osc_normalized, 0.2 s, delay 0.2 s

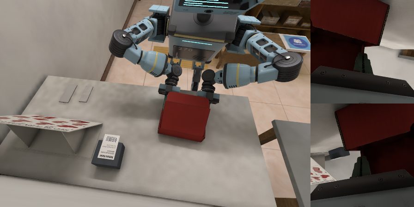R 555 -108 108, 93 -5 -36, 7 100 5, 2. L 559 99 109, 93 2 -37, -4 100 -5, 3. Base. Camera 945 -92 770, -52 -9 -85, -20 98 1

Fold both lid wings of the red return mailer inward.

[-0.002, 0.004, 0.001, 0.002, -0.007, -0.006, 1.00, -0.186, 0.007, 0.083, 0.003, 0.089, 0.001, 0.52, 0.000, 0.000, 0.000]
